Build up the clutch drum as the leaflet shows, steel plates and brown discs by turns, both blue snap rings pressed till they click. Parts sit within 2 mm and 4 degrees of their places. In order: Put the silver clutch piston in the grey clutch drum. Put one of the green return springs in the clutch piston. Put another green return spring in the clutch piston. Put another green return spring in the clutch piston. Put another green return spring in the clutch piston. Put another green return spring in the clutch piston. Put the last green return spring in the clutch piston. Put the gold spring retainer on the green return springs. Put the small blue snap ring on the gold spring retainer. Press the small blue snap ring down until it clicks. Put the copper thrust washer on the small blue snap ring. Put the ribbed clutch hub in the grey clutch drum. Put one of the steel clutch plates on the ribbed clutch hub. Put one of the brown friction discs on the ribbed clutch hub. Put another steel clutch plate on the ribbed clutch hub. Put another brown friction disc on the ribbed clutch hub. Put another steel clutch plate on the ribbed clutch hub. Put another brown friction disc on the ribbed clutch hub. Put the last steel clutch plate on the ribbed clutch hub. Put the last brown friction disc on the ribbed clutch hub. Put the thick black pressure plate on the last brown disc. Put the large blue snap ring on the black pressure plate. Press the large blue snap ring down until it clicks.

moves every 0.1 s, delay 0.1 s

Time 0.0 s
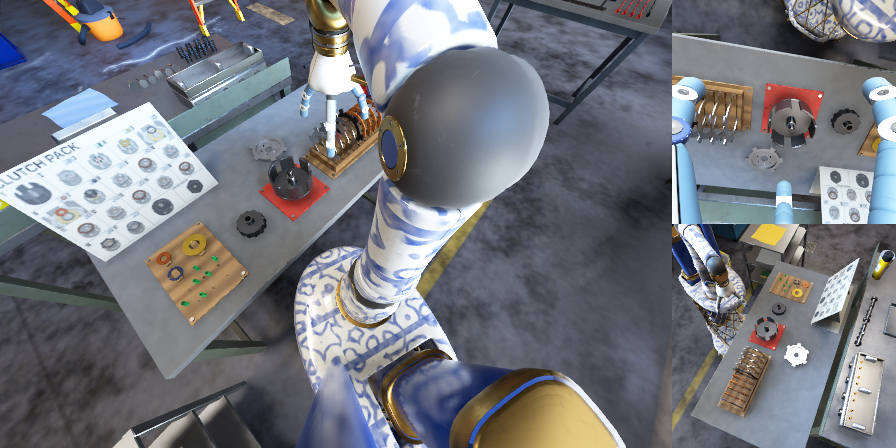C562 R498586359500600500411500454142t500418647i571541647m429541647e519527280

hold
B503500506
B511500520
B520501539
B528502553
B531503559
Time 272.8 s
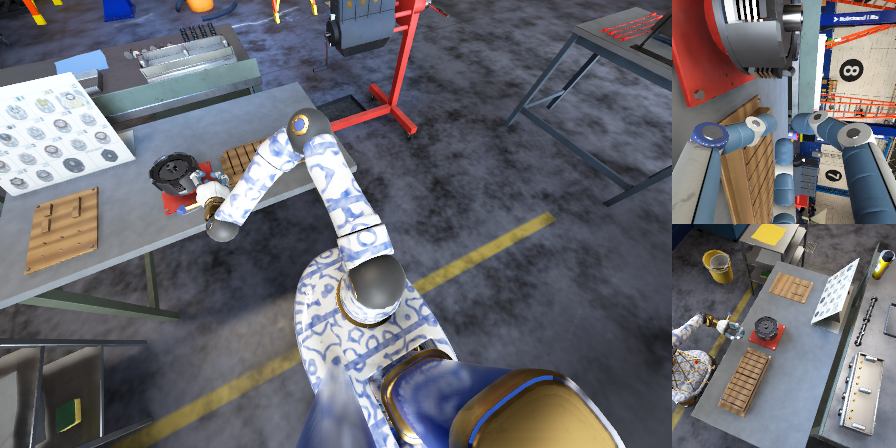C562 R402645369450518585544421542019t500483647i515509646m485509646e492586353

R557506524500505526500e543520518
R557506525499505524500e545518515
R556507527498504522500e548515511
R556508528497503520500e552512507
R555508529496503518500e554509503
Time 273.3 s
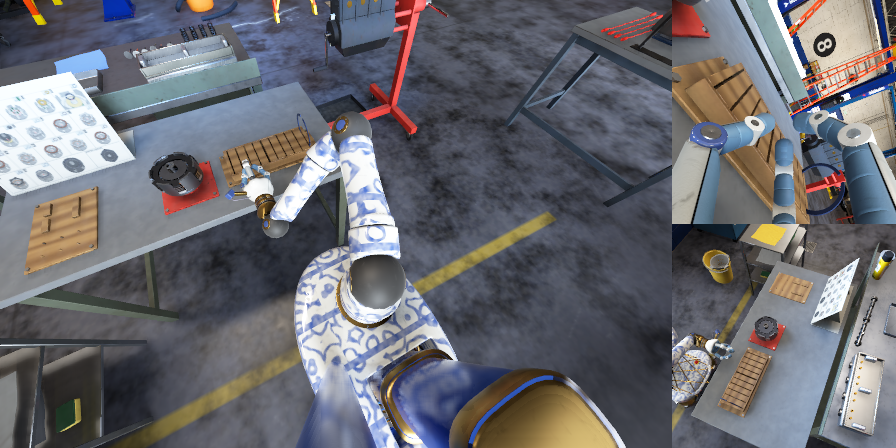C562 R429647381453501588574446540020t500482646i516509647m485509646e512593360

R554508530494502516500
R553508531493501514500
R553509532492500513500
R551509532492500512500
R550509532492500511500
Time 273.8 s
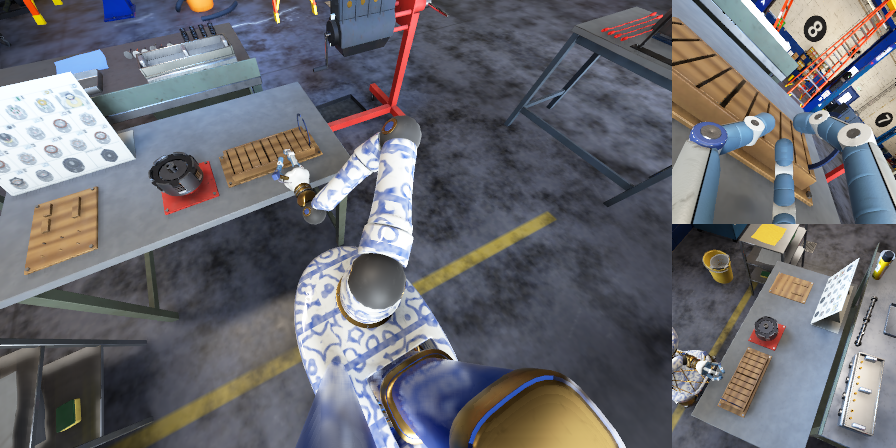C562 R457651397455498589587475543020t500482646i516509647m485509646e541594357

R548509530492500511500
R541507525493500509500
R531505519494499507500
R517503510
R506501504499500501500
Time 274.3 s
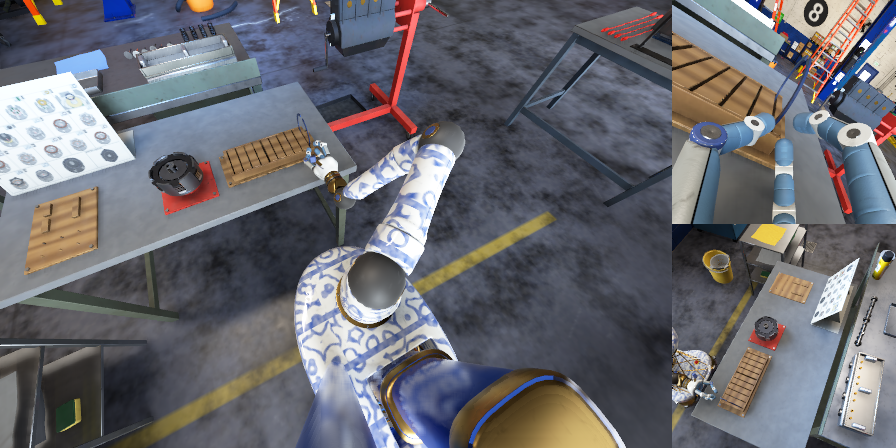C562 R480655411455501589589497545020t500482646i516509647m485509646e561591348

hold
hold
hold
hold
R491499509
R483499518499500501500
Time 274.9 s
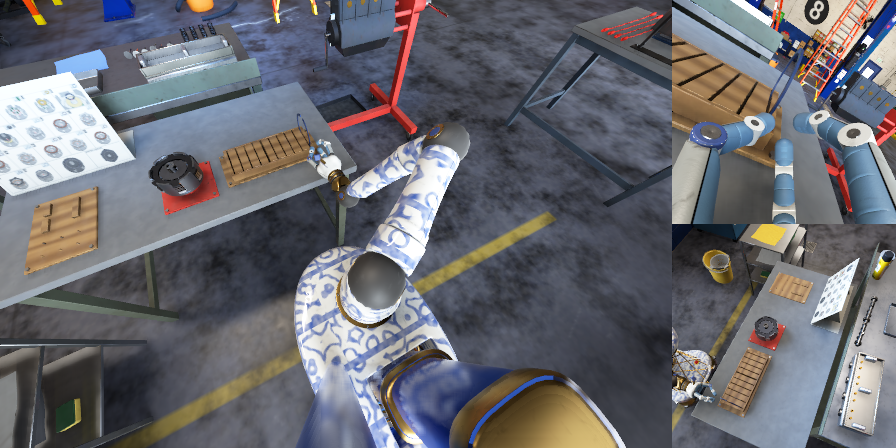C562 R481656412455502589589498545020t500482646i516509647m485509646e562591348

R482500523
R487499521
R494499512
R498500504
Rm498499500
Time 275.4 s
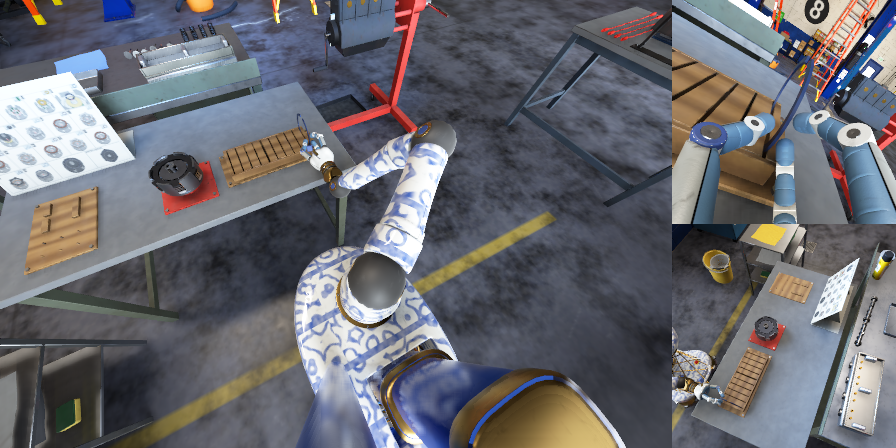C562 R474656421455502589589499545020t500482646i516509647m486510646e556593351

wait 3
Rt500505500i496497500m503497500
hold
Rt500505500i495497500m503497500
Rt500505500i495497500m504496500
Rt500505500i495497500
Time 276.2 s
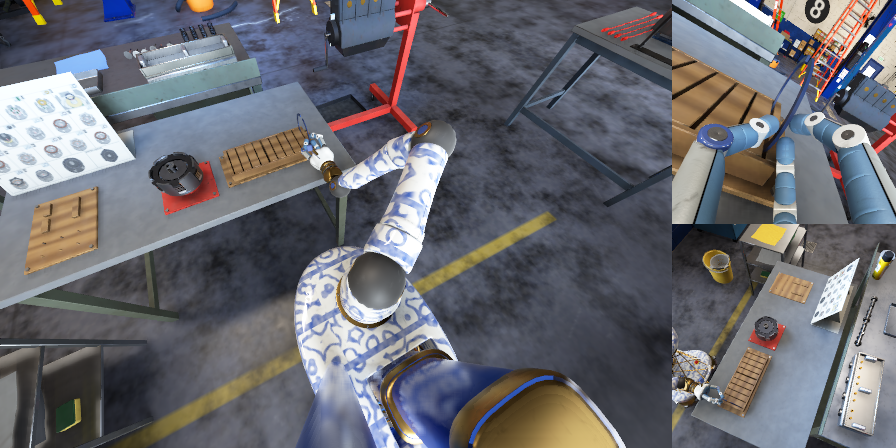C562 R474656422455502589589499545012t500487647i512507647m488509647e556592351

Rt500505500i495497500m504496500
Rt500499499i494497499m504496500
Rt500499499i494496499m504496500
R500500500t500510495i489493493m509494494
Rt500526485i473484476m525485478
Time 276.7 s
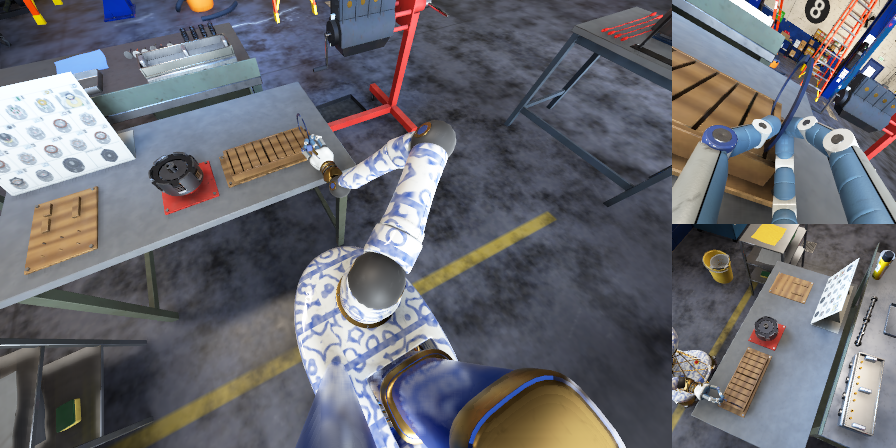C562 R474656422455502589589499545004t500487647i507504648m492505647e556593351

Rt500536473i462478456m537479458
Rt500537470i461476451m539477454
hold
hold
R500490500
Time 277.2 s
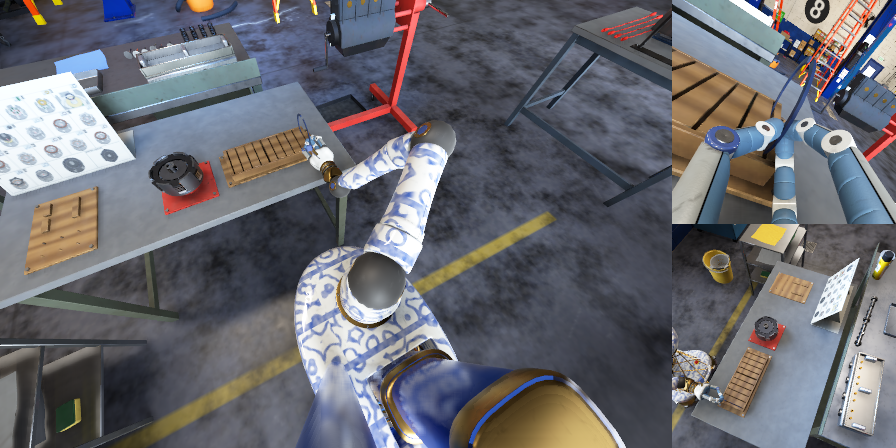C562 R474656421455502589589500545000t500492646i504504646m495504645e556593351

R500481499
R499477498500500499500
R496477497501499496500
R489479491502499487500
R481481484502498479500
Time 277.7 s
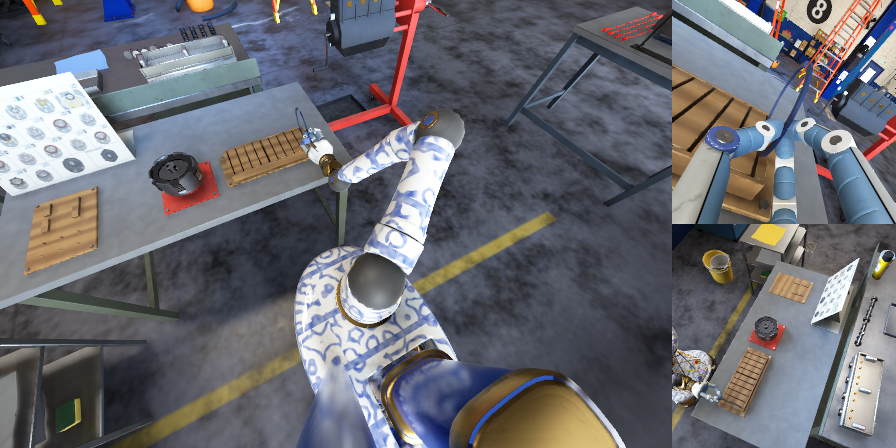C563 R473646421455504589589495546000t500492646i504504646m495504645e555584349

R472483476501496472500
R468485472500494469500
R464486468499493468500
R462487466498492469500
R460488465499491469500
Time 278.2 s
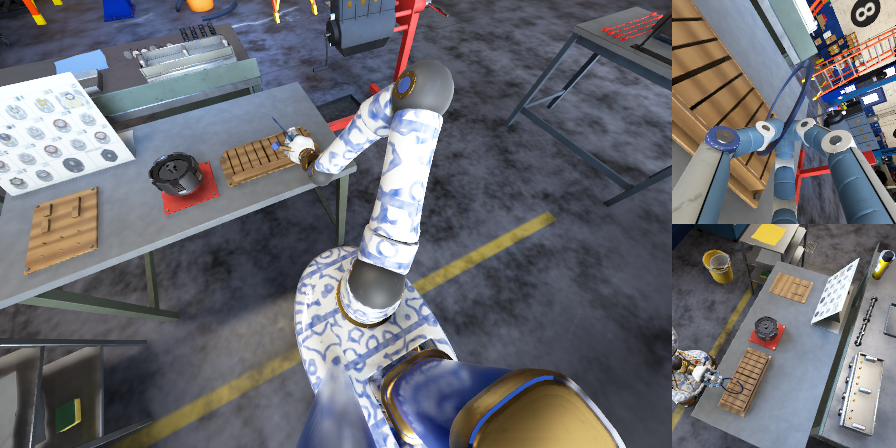C563 R458639407454527585569451553000t500492646i504504646m495504645e535557341

R458489463502491468500
R456490462508492470500e449478470
R455491461514493473500e452491481
R457495462519493477500e452504493
R458497463524493480500e451514502
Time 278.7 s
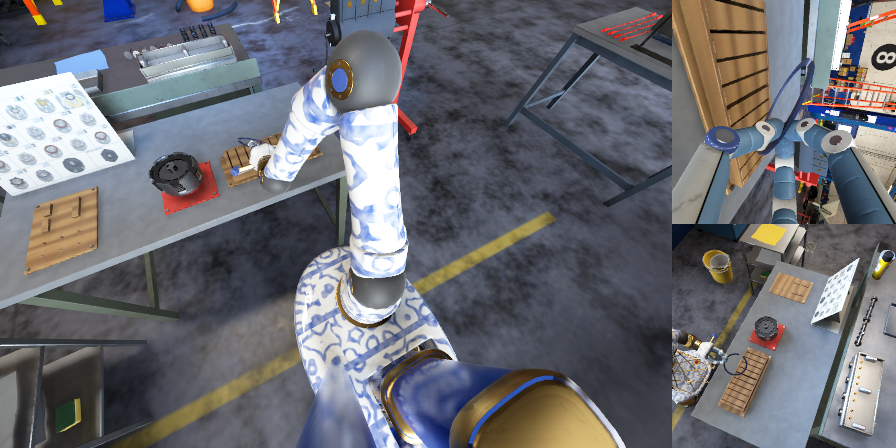C562 R435633387461538584525417550000t500492646i504504646m495504645e508542325

R460498466526493483500e450522507
R463500469526493486500i462476452
R471506475522494489500
R480512483515496493500
R490509492508498497500
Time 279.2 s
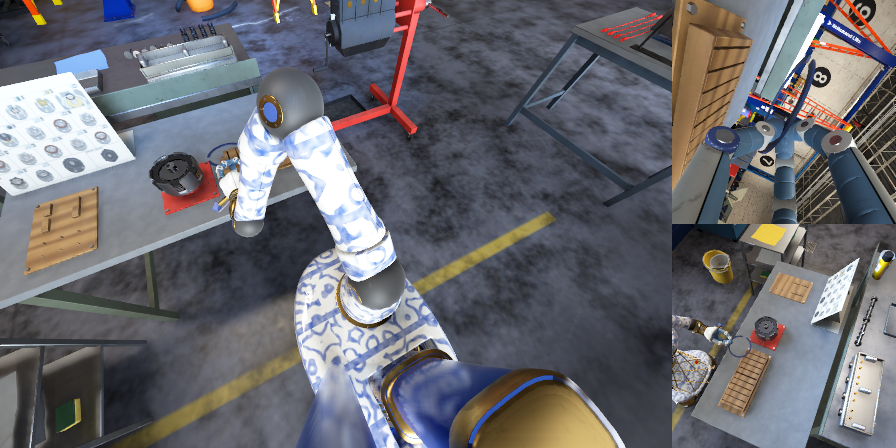C562 R417634371457512590496401511000t500492646i504504646m495504645e483553327

R497504497503499499500
hold
hold
B500501500
B503507500
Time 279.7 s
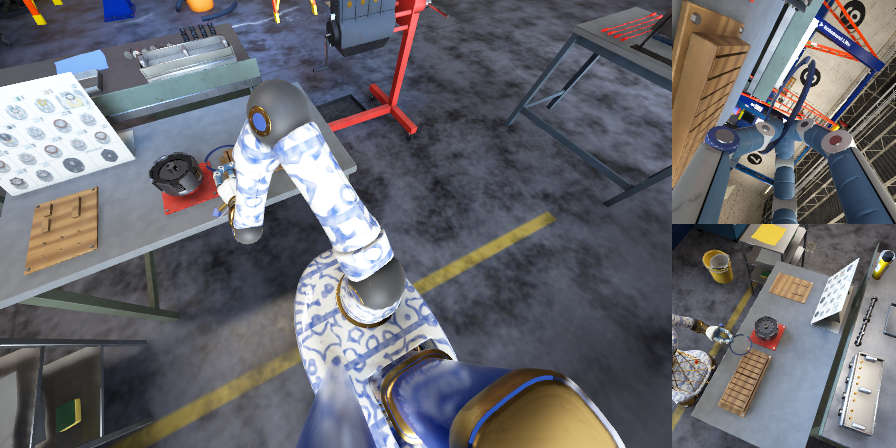C562 R415636370456509589494400507000t500492646i504504646m495504645e478557327

B508519500
B515533500
B519544500
B522552500
B524555500
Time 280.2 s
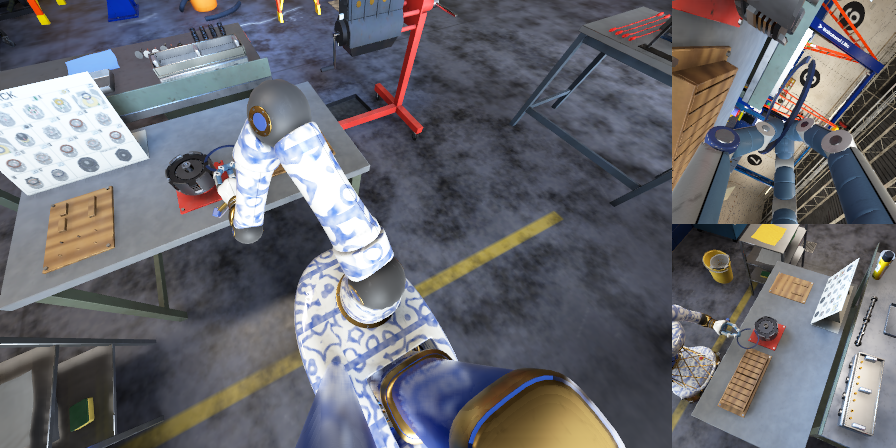C563 R415636370456509589494400507000t500492646i504504646m495504645e481557328

B524555500
B522551500
R501499500 B519543500
B514533500
B508520500
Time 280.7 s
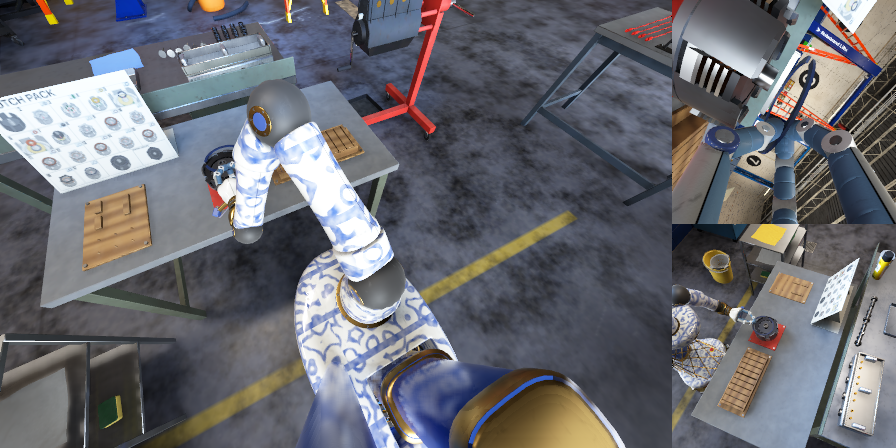C562 R415636370456509589494400507000t500492646i504504646m495504645e481557328

hold
hold
hold
hold
hold
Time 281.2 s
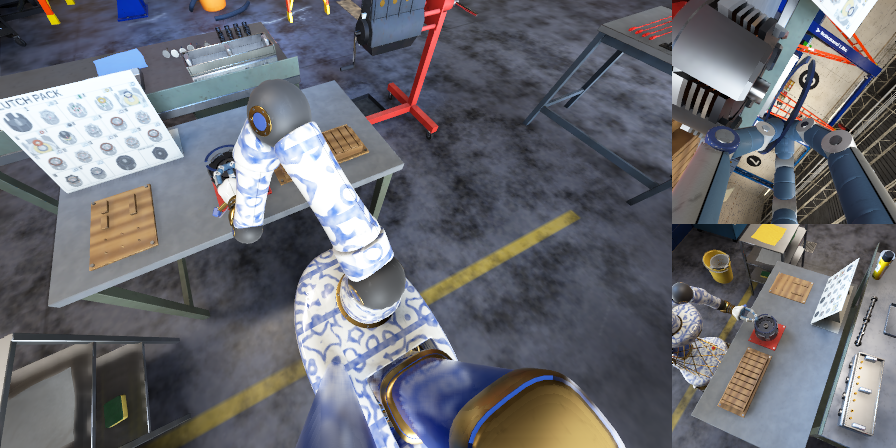C562 R415636370456509589494400507000t500492646i504504646m495504645e478557327

hold
hold
R500502501497500498500
R500505503494500496500
R500509503495500497500
R500512502497500498500
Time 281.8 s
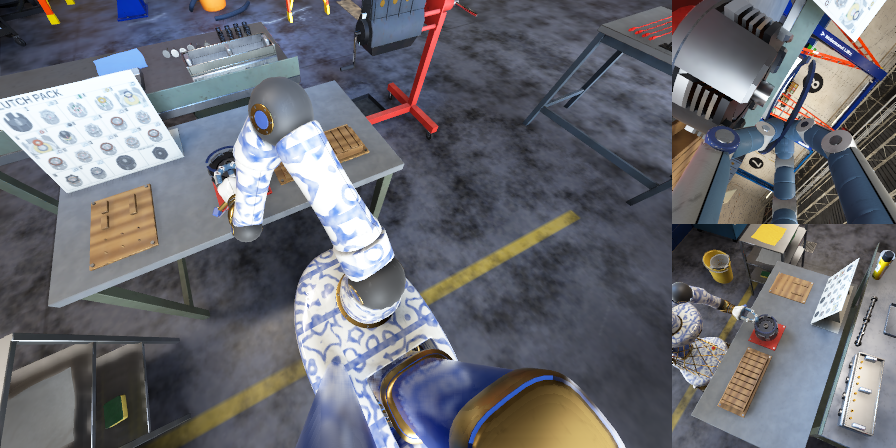C562 R415637371456514589491401511000t500492646i504504646m495504645e479556327

R500508500
hold
R501500500
hold
R500500500499500500500t500528480i468480467m531481469
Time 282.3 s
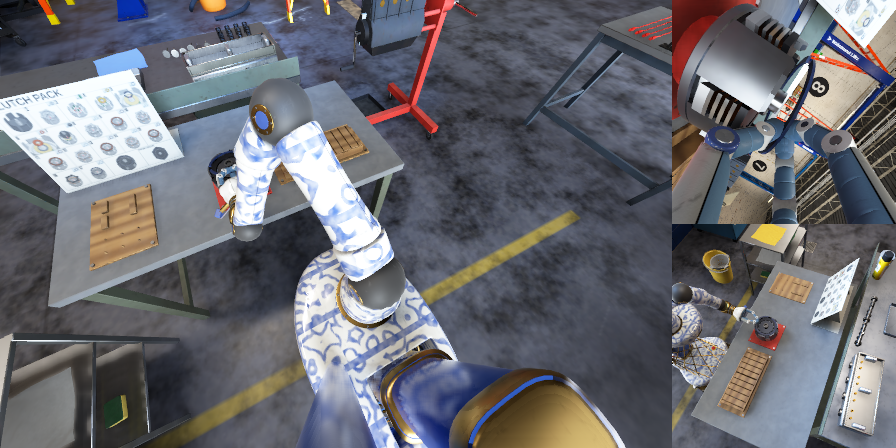C562 R415640371457517589489401513000t500492646i504504646m495504645e479557328

R500499500492500499500t500511495i487492492m513492492
R500499501485500496500t500499500i501500500m500500501
R500498501482500494500t500499500i501500500m499500500
R499498502482500492500t500499499i501500499m499500499
R498499503483500492500t500499499i501501499m499501499
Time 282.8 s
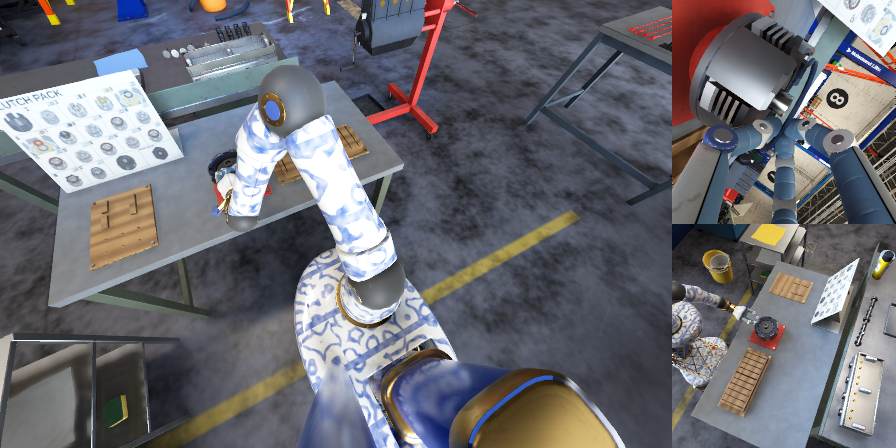C562 R415641371459534584485406530003t500489647i506505647m493505646e485550325

R498499504483500492500t500496499i505503499m496502499
R497499504482499491500t500488499i511506500m490505500
R497498504482499491500t500481500i516508501m485508501e512492495
R497498505483500492500t500475499i518509501m482510501
R497498506483500492500t500473498i518509500m482510501
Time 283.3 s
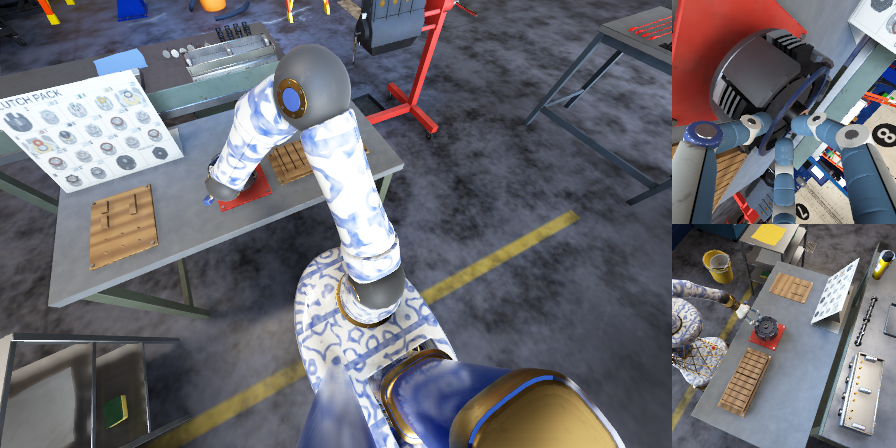C562 R415641373467564569471423557024t500476646i516510646m484509646e493543320

R497498505483499492500t500471498i517510500m483510501
R497500505483499492500t500467497i517510500m483509500
R498503506482500492500t500465497i517510500m483509500
R498505506482500491500t500463496i516509500m484509500
R498503506483500491500t500494503
